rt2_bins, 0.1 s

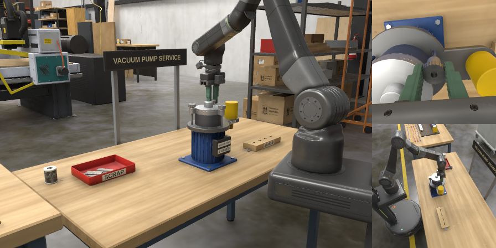R 539 -246 247, 0 0 -100, -26 -96 -1, 29. Base. Camera -97 1036 514, 50 -83 -25, -86 -51 0

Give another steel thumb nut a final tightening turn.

0 128 128 128 128 128 87 254 128 128 128
